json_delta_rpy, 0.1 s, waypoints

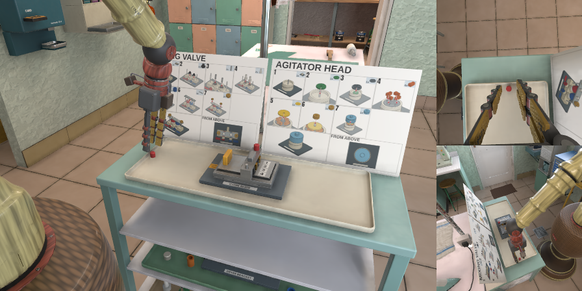R 535 128 55, -4 20 -98, 98 17 0, 36. Camera -83 -461 494, 76 44 -48, 50 -86 -1

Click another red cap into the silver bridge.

{"arm": {"position": {"x": -0.6, "y": 0.2, "z": -2.8}, "rotation": {"roll": -0.1, "pitch": 0.0, "yaw": 0.2}}}
